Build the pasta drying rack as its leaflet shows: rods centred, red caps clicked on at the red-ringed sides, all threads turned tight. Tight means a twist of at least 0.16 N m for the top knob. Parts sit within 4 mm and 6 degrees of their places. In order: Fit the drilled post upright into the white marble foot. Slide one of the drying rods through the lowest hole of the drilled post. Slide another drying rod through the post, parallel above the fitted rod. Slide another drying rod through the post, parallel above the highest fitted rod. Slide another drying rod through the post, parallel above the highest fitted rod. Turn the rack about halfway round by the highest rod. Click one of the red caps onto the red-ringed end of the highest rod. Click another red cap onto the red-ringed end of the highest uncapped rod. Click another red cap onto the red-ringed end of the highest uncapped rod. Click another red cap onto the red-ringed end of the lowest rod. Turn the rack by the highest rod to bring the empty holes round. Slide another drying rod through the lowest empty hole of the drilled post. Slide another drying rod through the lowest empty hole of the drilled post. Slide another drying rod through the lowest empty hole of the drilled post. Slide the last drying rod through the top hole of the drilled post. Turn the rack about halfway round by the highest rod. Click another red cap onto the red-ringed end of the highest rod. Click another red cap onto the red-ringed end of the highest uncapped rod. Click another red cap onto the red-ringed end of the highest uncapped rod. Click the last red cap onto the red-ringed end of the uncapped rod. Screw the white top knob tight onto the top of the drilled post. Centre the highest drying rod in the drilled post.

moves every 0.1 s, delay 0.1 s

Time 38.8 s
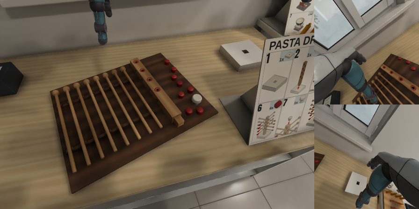C554 R594535380500600501486499599119t521486652i530630654m506630655e656550284 L465550355500600500515500401119t522514652i530370654m506370654e365526288 E492554

hold
E490498
E465494
E433488
E408484
E403483
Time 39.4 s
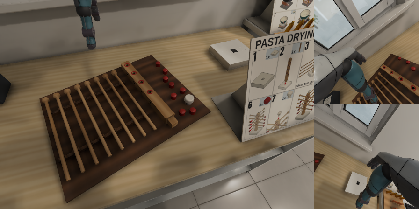C553 R579535388500600501476500597119t521486652i530630654m506630655e650550299 L452550351500600500525500403119t522514652i530370654m506370654e360526274 E486553

E421486
hold
hold
hold
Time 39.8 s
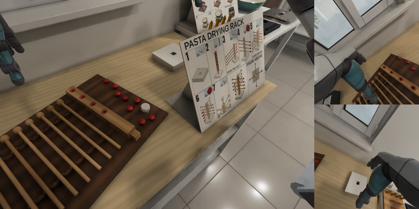C549 R521536404500600501444500583119t521486652i530630654m506630655e618551345 L415551327500600500556500417119t522514652i530370654m506370654e354527223 E466549

hold
hold
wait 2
E507501
E529503
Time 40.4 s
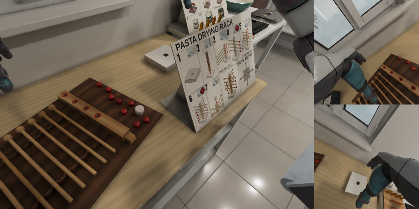C549 R516537405500600501442500581119t521486652i530630654m506630655e615551348 L412551324500600500558500419119t522514652i530370654m506370654e354527219 E465549

E561506
E588509
E597510
E582509
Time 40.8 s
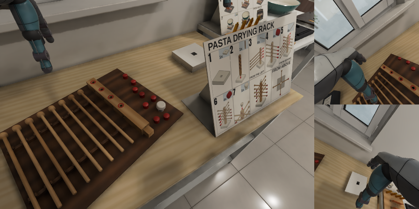C550 R556536397500600501462500593119t521486652i530630654m506630655e639551319 L436551342500600500538500408119t522514652i530370654m506370654e355527253 E478550

hold
hold
hold
hold
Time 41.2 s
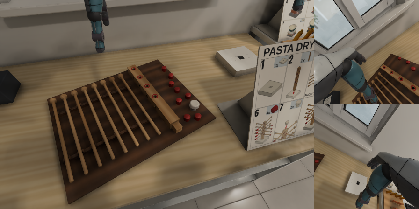C552 R592536381500600501484500599119t521486652i530630654m506630655e655550286 L463550354500600500516500401119t522514652i530370654m506370654e364526286 E491552

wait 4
R500500499500500501500
R499500498499501502500
R498500497499501504500
R496500496498502506500e505498493
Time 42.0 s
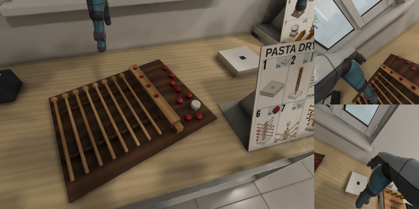C552 R592536380499600500485500599119t521486652i530630654m506630655e655550285 L463550355500600500516500401119t522514652i530370654m506370654e364526287 E491552

R496500494497503508500e506495492
R495500491497504510500e506496491
R494500489496504512500e507498489
R492499488495505514500e508496487
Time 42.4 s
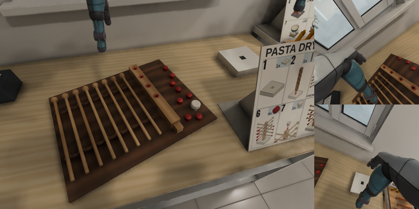C552 R590536377489599497489502599119t521486652i530630654m506630655e657549282 L463550355500600500516500401119t522514652i530370654m506370654e364526287 E491552

R491497487494506516500e509495485
R490495485492507517500e511493482
R490493483491508519500e511492481
R490491482489509520500e512491479
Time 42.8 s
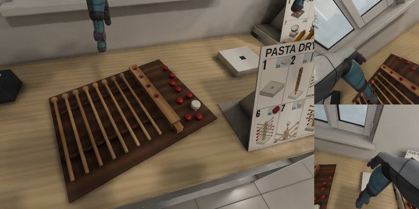C552 R585535372468594491495508600119t521486652i530630654m506630655e661548276 L463551355500600500516500401119t522514652i530370654m506370654e364526287 E491552

R489488481488510522500e512490478
R489485479486511524500e512490476
R489482478484512525500e511489476
R489478478482513525500e511486475
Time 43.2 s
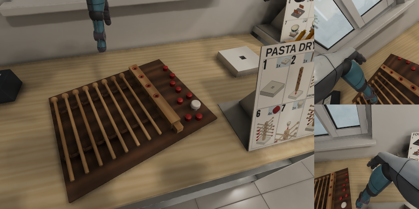C552 R580529363440578483504524597119t521486652i530630654m506630655e666544267 L463550355500600500516500401119t522514652i530370654m506370654e364526287 E491552

R489474479480513526500
R490471479478514527500
R492468480476515528500
R494465481474515528500
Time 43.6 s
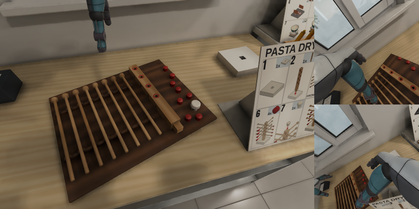C552 R574518355414547479508552585119t521486652i530630654m506630655e670538257 L463551355500600500516500401119t522514652i530370654m506370654e364526287 E491552

R496463483472515528500
R497461486469515528500
R499460488467515528500
R501459491466515528500
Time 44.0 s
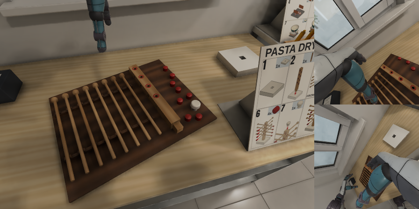C552 R571502348401504490497581558119t521486652i530630654m506630654e673529246 L463550355500600500516500401119t522514652i530370654m506370654e364526287 E491552

R503459493464515528500e502469471
R504461495463514529500e501469470
R504462498462513528500e499467472
R506465500461512528500e497469475
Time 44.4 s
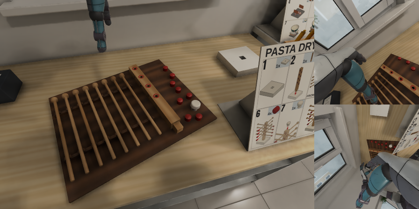C552 R571484346407467518470594517119t521486652i530630654m506630654e674518234 L463550355500600500516500401119t522514652i530370654m506370654e364526287 E491552

R506468503460511528500e496468476
R507470504460511528500e494468477
R506473504460510528500e493469479
R505476505461509528500e492470480
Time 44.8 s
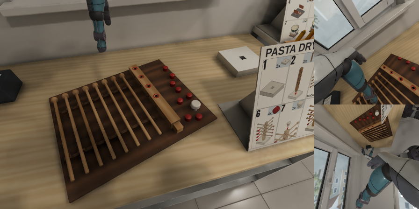C552 R575470349430455555435573477119t521486652i530630654m506630654e672505224 L463550355500600500516500401119t522514652i530370654m506370654e364526287 E491552

R504479506461508528500e490468482
R504482507462507528500e489468484
R503485507463506527500e488469485
R502487507464506527500e487471487
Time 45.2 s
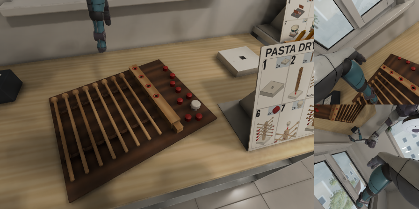C552 R577462353453472584412523458119t521486652i530630654m506630654e668491217 L463551355500600500516500401119t522514652i530370654m506370654e364526287 E491552

R501489506465505527500e487472488
R499491506467505527500e487473489
R499493506469505526500e486474491
R498495506471505524500
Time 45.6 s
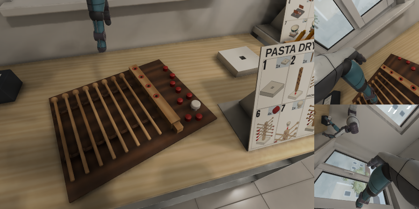C552 R578458356465502594411469468119t521486652i530630654m506630654e662479212 L463550355500600500516500401119t522514652i530370654m506370654e364526287 E491552

R497495506473505524500
R496496506474505523500e487479495
R497498505476504522500e486479495
R497497504478504520500e486480495
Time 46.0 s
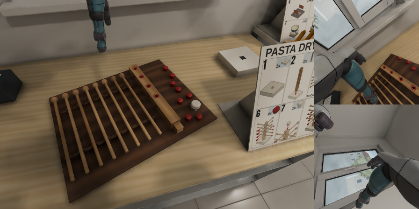C552 R577458358467528590426433494119t521486652i530630654m506630654e657469209 L463550355500600500516500401119t522514652i530370654m506370654e364526287 E491552

R496499504480504519500e488485497
R496499504482504517500e489486498
R496501504485504515500e491488499
R497500504487504514500
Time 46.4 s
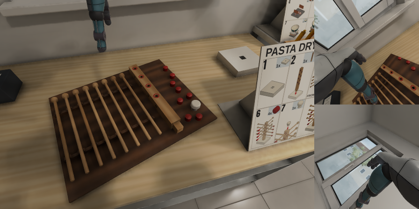C552 R575458360462544581447417520119t521486652i530630654m506630654e651461207 L463550355500600500516500401119t522514652i530370654m506370654e364526287 E491552

R498500503489503512500
R498500502490502510500
R498500502492502508500
R498500501495502506500e495495499
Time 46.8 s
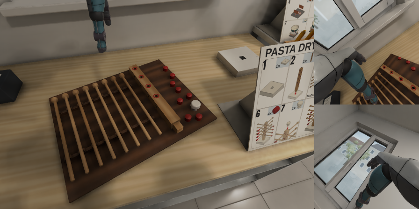C552 R574459361457550575463414536119t521486652i530630654m506630654e647457207 L463551355500600500516500401119t522514652i530370654m506370654e364526287 E491552

R499500501497501503500e497498500
hold
hold
hold
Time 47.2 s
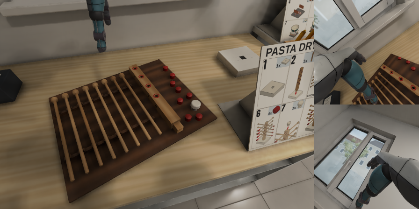C552 R573458361455552573468415541119t521486652i530630654m506630654e646455207 L463550355500600500516500401119t522514652i530370654m506370654e364526287 E491552

hold
R500499500500500501500
R500496500e506503501 L500496500e502505502
R501491499e511504503 L500490500e504508504
R501485499e513500503 L500484500e506506504
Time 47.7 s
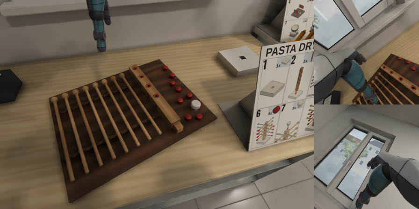C552 R573458361455552573469414542119t521486652i530630654m506630654e647456207 L463550355500600500516500401119t522514652i530370654m506370654e365527287 E491552

R501480498e511494503 L501480499e507501503
R500475498e506485502 L500475499e508497503
R499472499e503480501 L500472499e508494503
R499473500e502479501 L500473500501500500500e507491502
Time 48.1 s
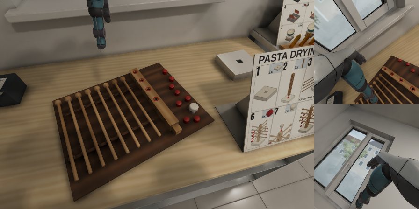C552 R573457362455551573469414541119t521486652i530630654m506630654e650461210 L463549356500600500516500401119t522514652i530370654m506370654e367535290 E491552

R500476500501500500500e503481501 L500477500e506489501
R501477500e504483501 L500478501e505487500
R501477500e503482501 L500478500e505486501
R500478500e503483501 L500478500e505486500
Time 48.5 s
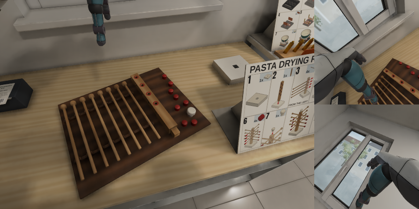C552 R573456364455551573469414541119t521486652i530630654m506630654e651462212 L463548358500600501516501401119t522514652i530370654m506370654e369540293 E491552

R500479500e503483501 L500480500e505487500
R500478499e503482501 L500478500e505486501
R500477500e502480500 L500476500e505485500
R500478499e503481501 L500477500e505485500
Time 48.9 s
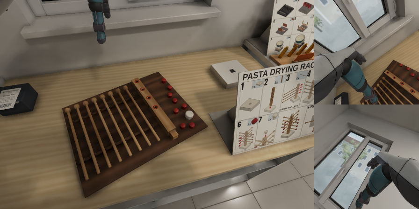C552 R572456366455551573469414541119t521486652i530630654m506630654e651463214 L462548361500600501516501401119t522514652i530370654m506370654e371543295 E491552

R500478500e503481501 L500478500e505485499
R500478500e503481501 L500478500e505484499
R500478500e503480501 L500478500e505484499
R500477499e504480501 L500478500e505484498
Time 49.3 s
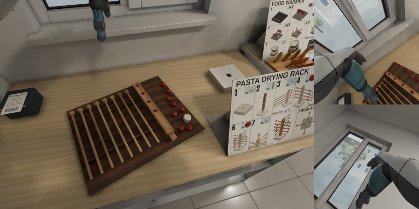C552 R572456369455551573469414541119t521486652i530630654m506630654e651464217 L462548363500600501516501401119t522514652i530370654m506370654e372546297 E491552

R501476500e504479501 L500476500e506483498
R501476500e504479502 L500476500e506484498
R500479501e505481503 L500479500e506486497
R500482501e507484504 L500483500e507488496
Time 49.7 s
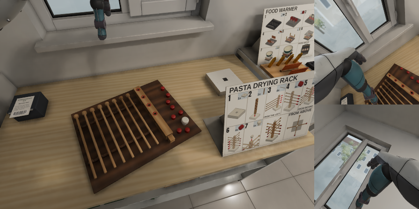C552 R572457372455551573469414541119t521486652i530630654m506630654e652466221 L462549366500600501516501401119t522514652i530370654m506370654e374551300 E491552

R500487502e510489507 L500488501e506491494
R500494503499500500500e509494507 L500494501499500500500e507499496
R500501504e504498506 L500501501e506506499
Re500500503 Le504508502
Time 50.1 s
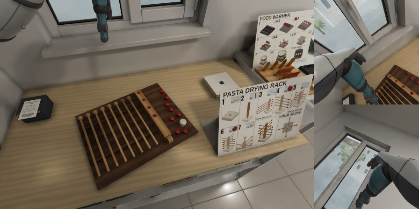C552 R571462377455551573469414541119t521486652i530630654m506630654e655471227 L461553371500600500516500401119t522514652i530370654m506370654e376557302 E491552

hold
hold
hold
hold
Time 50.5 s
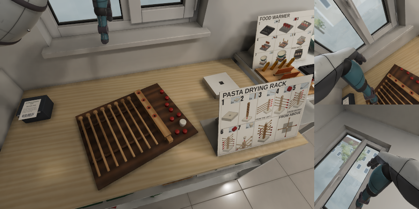C552 R571463377455552573469414541119t521486652i530630654m506630654e655471228 L461554371500600500516500401119t522514652i530370654m506370654e377559302 E491552

hold
B500497501
B500495501
B500492502
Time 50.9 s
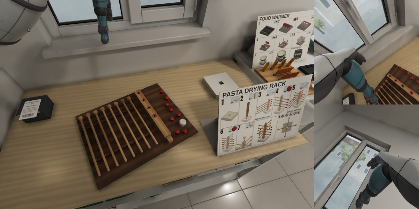C552 R571462377455552573469414541119t521486652i530630654m506630654e655471228 L461554371500600500516500401119t522514652i530370654m506370654e377559302 E491552

B501489502
B501486503
B501484504
B500481504
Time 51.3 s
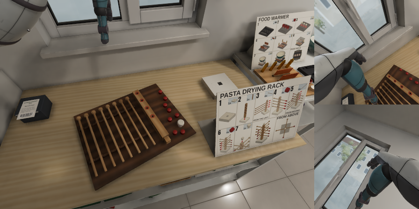C552 R571462377455551573469414541119t521486652i530630654m506630654e655471228 L461554371500600500516500401119t522514652i530370654m506370654e377559303 E491552

B501479505
B501476505
B501474506
B501472506
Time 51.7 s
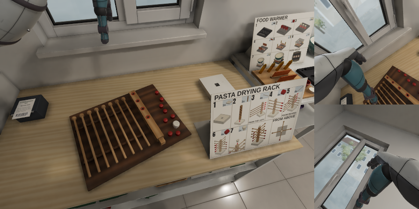C552 R571462377455552573469414541119t521486652i530630654m506630654e655471228 L461554371500600500516500401119t522514652i530370654m506370654e377559302 E491552

B501470507
R500500500 B501468507
B501466508
B502465508
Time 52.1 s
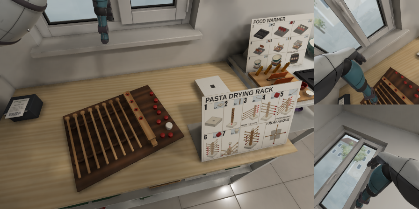C552 R571462377455552573469414541119t521486652i530630654m506630654e655471228 L461554371500600500516500401119t522514652i530370654m506370654e377559302 E491552

B502463509
B502462509
B502460509
B502459509
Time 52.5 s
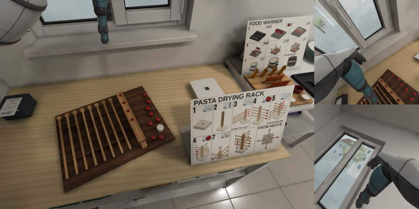C552 R571462377455552573469414541119t521486652i530630654m506630654e655471228 L461554371500600500516500401119t522514652i530370654m506370654e377559302 E491552

B502458509
B502458510
B502457510
B502456510
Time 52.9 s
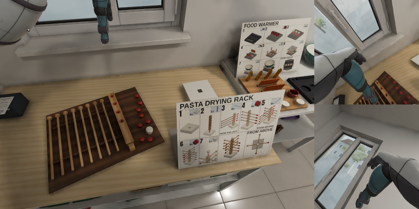C552 R571462377455552573469414541119t521486652i530630654m506630654e655471228 L461554371500600500516500401119t522514652i530370654m506370654e377559302 E491552

B501456510
B502457510
B502457510
B502457510
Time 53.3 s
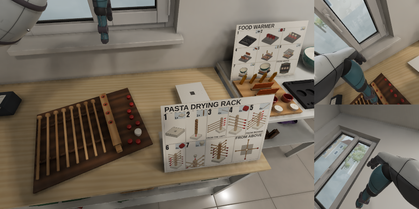C552 R571462377455552573469414541119t521486652i530630654m506630654e655471228 L461554371500600500516500401119t522514652i530370654m506370654e377559302 E491552

B502457510
B502458509
B502459509
B501460509
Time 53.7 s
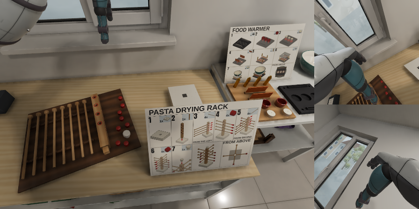C552 R571462377455552573469414541119t521486652i530630654m506630654e655471228 L461554371500600500516500401119t522514652i530370654m506370654e377559302 E491552

B501461509
B501462509
B502464508
B502465508
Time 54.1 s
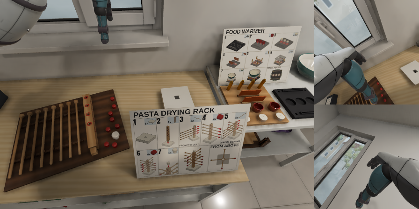C552 R571462377455551573469414541119t521486652i530630654m506630654e655471228 L461554371500600500516500401119t522514652i530370654m506370654e377559302 E491552

B502467507
B501469507
B501471507
B501473506
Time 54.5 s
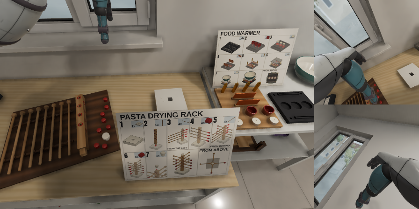C552 R571462377455552573469414541119t521486652i530630654m506630654e655471228 L461554371500600500516500401119t522514652i530370654m506370654e377559302 E491552

B501476506
B501478505
B501481505
B501483504
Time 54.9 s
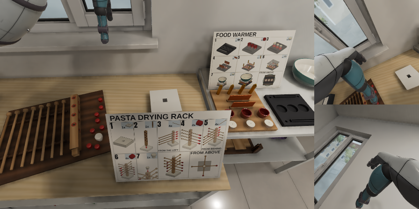C552 R571462377454551573469414541119t521486652i530630654m506630654e655471228 L461554371500600500516500401119t522514652i530370654m506370654e377559302 E491552

B500486503
B500488502
B500491502
B501493502
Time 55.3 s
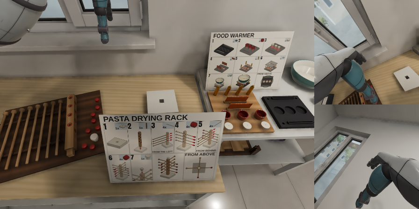C552 R571462377454551573469414541119t521486652i530630654m506630654e655471228 L461554371500600500516500401119t522514652i530370654m506370654e377559302 E491552

hold
hold
hold
hold
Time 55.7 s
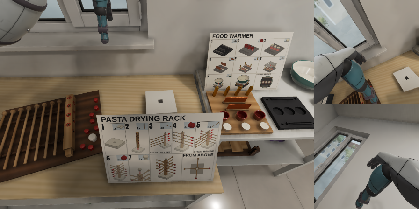C552 R571462377454551573469414541119t521486652i530630654m506630654e655471228 L461554371500600500516500401119t522514652i530370654m506370654e376559302 E491552

hold
hold
hold
hold
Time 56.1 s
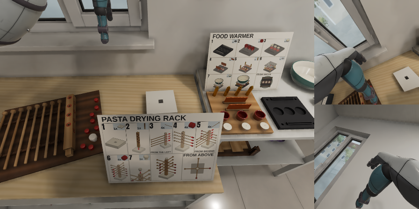C552 R571462377455551573469414541119t521486652i530630654m506630654e655471228 L461554371500600500516500401119t522514652i530370654m506370654e377559302 E491552

hold
hold
hold
E502500
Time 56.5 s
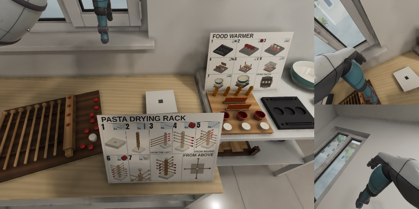C552 R571462377455551573469414541119t521486652i530630654m506630654e655471228 L461554371500600500516500401119t522514652i530370654m506370654e377559302 E491552

E518498
E545493
E576489
E593486
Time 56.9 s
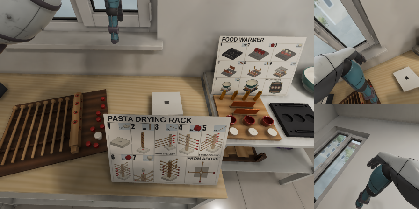C551 R583462370461551576473414544119t521486652i530630654m506630654e654472214 L473554373500600500507500400119t522514652i530370654m506370654e384559313 E496551

E587487
E560491
hold
hold
